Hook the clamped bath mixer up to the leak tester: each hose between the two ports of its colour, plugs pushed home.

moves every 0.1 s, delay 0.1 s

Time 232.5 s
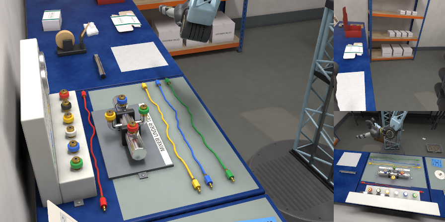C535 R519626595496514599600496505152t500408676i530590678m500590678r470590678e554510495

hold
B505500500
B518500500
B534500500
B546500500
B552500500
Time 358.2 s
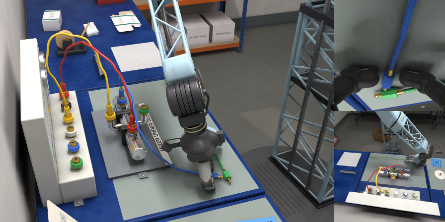C535 R532698455528596501507497600024t500475657i530625657m500522660r470625657e499556541

R500503501t500503501m500495500
Rt500503501m500495500
Rm500495500
Rt500503501m500495500
Rt500498501m500499500
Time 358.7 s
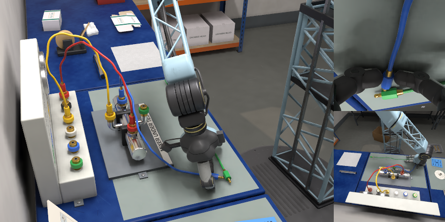C535 R532698455528596501507497600014t500479657i530625657m500516660r470625657e499556541

Rt500506497i500496503m500487493r500496503
Rt500515491i500493506m500475483r500493506
Rt500521488i500493506m500468476r500493506
Ri500493506m500471478r500492506
R499496500t500522487i500492506m500469478r500492506
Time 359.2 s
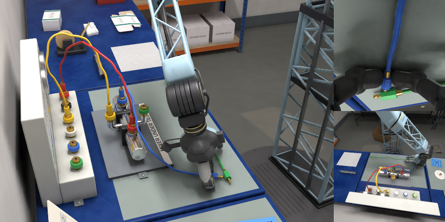C535 R532698455527596502507496600009t500480656i530623658m500512658r470618663e499556541

R497486500500500502500r500492506
R492474498500501505500i500492506r500492505
R486464497500502508500t500519489i500492505m500472481r500492505e494464497
R477458495502503512500t500517490i500492505m500474483r500492505e496456491
R467456492504505517500t500519488i500492505m500471480r500492505
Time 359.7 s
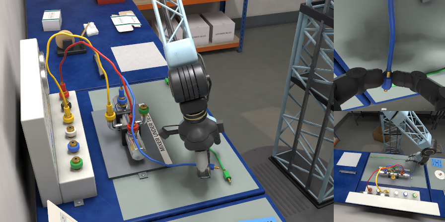C535 R527687455519598502510496599009t500481657i530612666m500513658r470606671e498546540

R459458488505507520500t500521487i500492505m500468477r500494503
R456465487506508522500i500493504r500497501
R453469487507508522500i500493504r500499500
R452473488508508523500i500493504r500497501
R452477489508508523500e517483459
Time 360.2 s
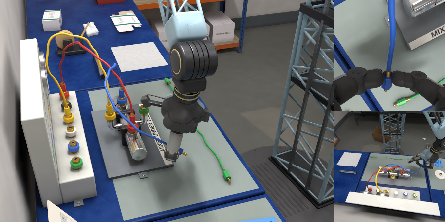C535 R504667449483598512525493597009t500481657i530601673m500513658r470598675e500521526

R452480490509507523500i500495503r500497501e518492459
R450482493510507522500e518498461
R449483497510507522500e518503462
R449487501510507523500
R449489506511507523500
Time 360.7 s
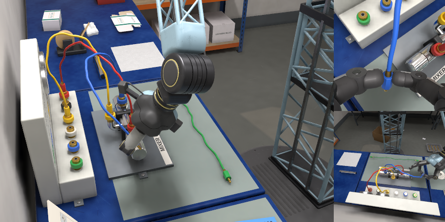C535 R476656446450581531541490591009t500481657i530595676m500513658r470595676e509516507

R449492511511507523500
R449494516511506523500
R452499520511505521500
R456502523511505519500
R462507524510504517500
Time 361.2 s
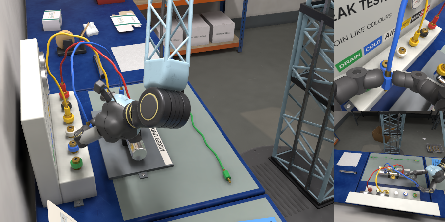C535 R450652453429550550554492584009t500481657i530595677m500513658r470595676e517527492

R468513523509504515500
R476518519507503512500
R485523513505501508500
R493520508503500504500
hold
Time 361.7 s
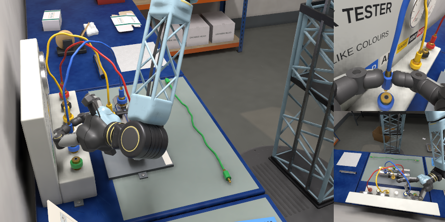C535 R436659462424528559560494580009t500481657i530595677m500513658r470595676e522549488

R500503501t500520487i500499500m500470480r500499501
Rt500517489i500496501m500474484r500496502
Rt500514492i500494502m500479489r500492503
Rt500511494i500494502m500484492r500494502
Rt500510495i500499501m500485493r500499500
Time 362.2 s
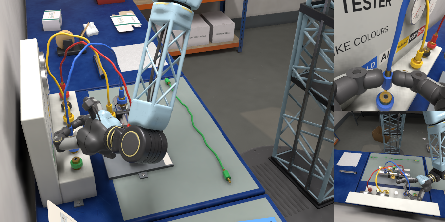C535 R436661463424527559560494580009t500481657i530590678m500513659r470589678e523553488

R500501501t500510494i500503499m500485492r500503499
Ri500504498r500504498
hold
Ri500503499r500503499
hold
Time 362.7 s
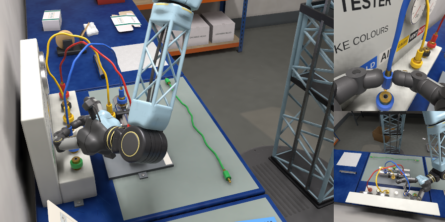C535 R436661463424527559560494580010t500480657i530593677m500513660r470592677e523553488

hold
R501501500
R503502499500500499500
R503503499
R503503499501500499500
R502503500
R501503500
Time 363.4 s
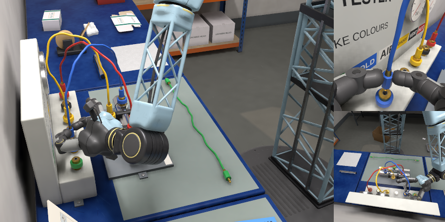C535 R437662463424528559560493580010t500480657i530594677m500513660r470594677e523554488

R500503500
R500504500
R499504500
R500505500
R500505500
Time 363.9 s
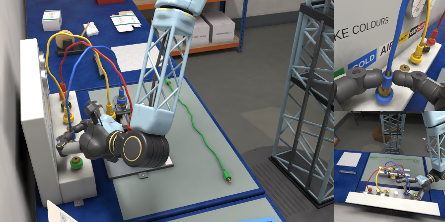C535 R437664462425528559560492580010t500480657i530594677m500513660r470594677e524556487

R501505501
R501506501t500513493m500481489r500501500
R501507501t500515491m500478486
R501507501t500517489m500475483
R501507502t500519488m500472481
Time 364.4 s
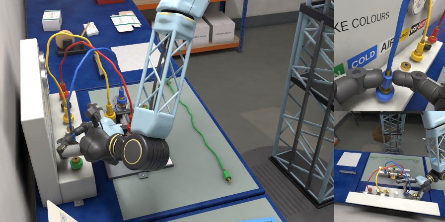C535 R437666462424528559560492580009t500481657i530594677m500513660r470595676e525559487

R501509502t500521486m500469478
R502510502500500499500t500522486m500468477
R502512502t500521487m500467475
R502513502
hold
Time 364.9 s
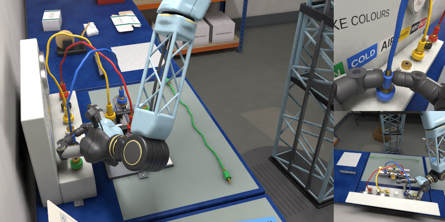C535 R437668463424528559560493580009t500481657i530594677m500513659r470595677e525560487

hold
hold
R501505502
R500502502t500516491m500474483
R500501502t500506497m500490495
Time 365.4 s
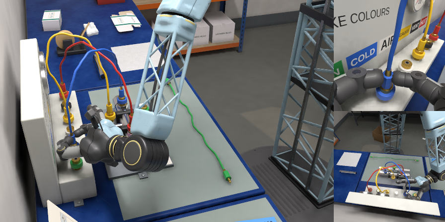C535 R437668463424528559560493580009t500481657i530594677m500513659r470595677e525560488

Rt500499500m500499500
Rm500499500
Rm500500499
Rt500500499
Rt500498500m500502500
Rt500495500i500510495m500507500r500510495
Rt500494500i500519490m500509500r500517491
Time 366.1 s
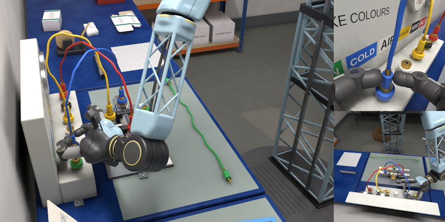C535 R437668463425528559560492580014t500478657i530594677m500515659r470595677e525560488

Rt500495501i500523486m500506501r500517490
R502499498t500499501m500502501r500513491
R511495490500500499500t500498501i500510492m500502501r500509493
R522490481499501498500t500500501i500507494m500502500r500510492
R532483473499501495500t500501500i500505495r500508493
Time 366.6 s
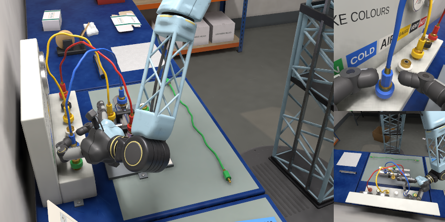C535 R439667462425529559560492580027t500473658i530619662m500523660r470616664e525559487

R539479470498501492500t500501500i500503497
R544478477498499489500i500502498r500502498
R546478486498496486500r500504496
R543481498498493486500
R538485510499491487500
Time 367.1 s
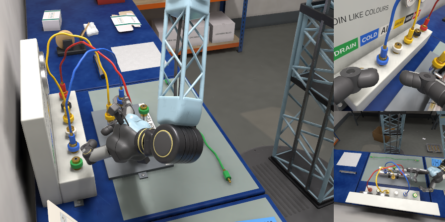C535 R460658449429542556556485582028t500473658i530624657m500524660r470621660e524540483

R534490520500489488500r500503497
R531492527501487489500
R528494534502484491500
R526496540503481492500
R524499545504479492500r500503497e489469525
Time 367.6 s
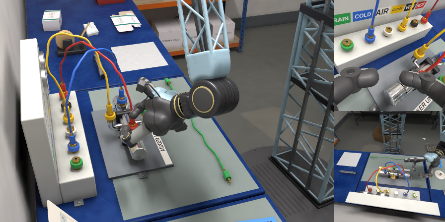C535 R478652459427556540531476592028t500473658i530624657m500524660r470621661e517516493

R521501548505478493500e489474526
R518503550505477494500e489479526
R516503550504477494500r500503497e490482526
R514504550504478494500e488485530
R512506551503478493500r500503497e486487535
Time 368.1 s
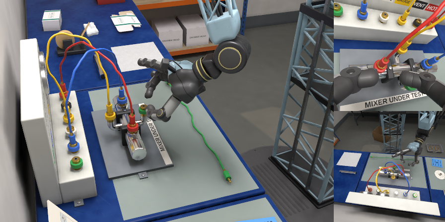C535 R489653486423563510484466593028t500473658i530624657m500524660r470619662e510501510

R510507551503478491500r500503497e486487540
R509507550503478489500r500503497
R508508549504479488500r500503497
R506507547504480487500r500505496
R505508545505481485500
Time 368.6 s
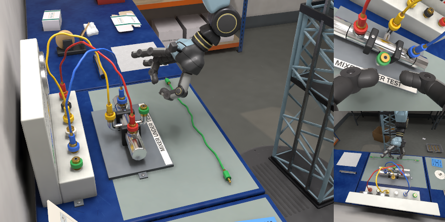C535 R495657512437576486443468576028t500473658i530624657m500524660r470616665e504493533

R504508544507482484500
R503509543508483484500r500505495
R502509541509483485500r500504496
R501509540511483486500r500504496
R501509539512483486500r500503497
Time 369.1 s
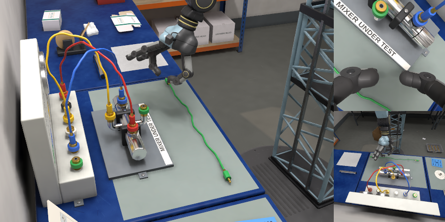C535 R499663535466592481415479548028t500473658i530624657m500524660r470620661e504484551

R501511538513483487500
R500511538513482489500
R500512538514482490500r500503497
R501513538514482492500r500503497
R501515538514481494500r500503497
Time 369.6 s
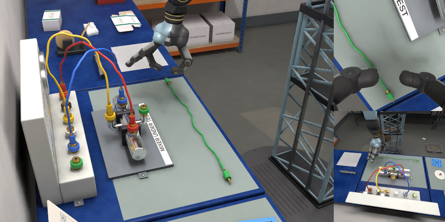C535 R501668554488599495402489518028t500473658i530624657m500524660r470619662e504484552

R501517538513480495500r500507494
R501518536512481497500
R501520532510483499500r500508493
R501524528508485501500r500503497
R500526522506488501500e499543464
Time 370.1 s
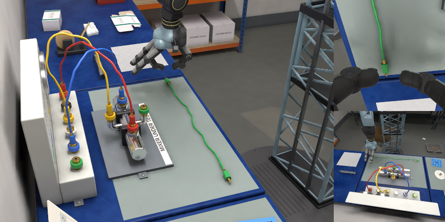C535 R502677575495599513402497482028t500473658i530624657m500524660r470624658e502495539

R500526515505492501500e499539472
R500522507503496501500e500531480
R500512503e500516490
R500504500
hold
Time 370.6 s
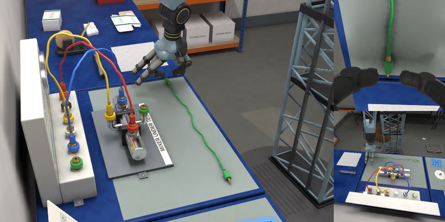C535 R502688582492598519405499469028t500473658i530624657m500524660r470625657e501512529

hold
hold
hold
R500499500
R500499499
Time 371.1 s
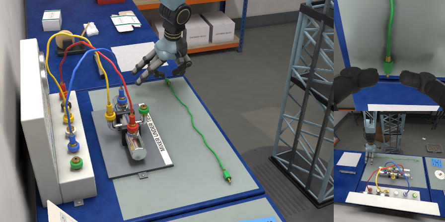C535 R502688582492598519405498469028t500473658i530624657m500524660r470625657e501512528

hold
hold
hold
R499504501500499500500
R499508502
R499511502
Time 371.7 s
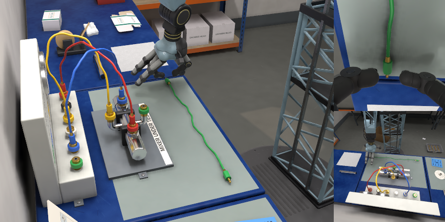C535 R502689582492598519405498469028t500473658i530624657m500524660r470625657e501512528

R499513502
R500514502
R500514501
R500513501
R500510500
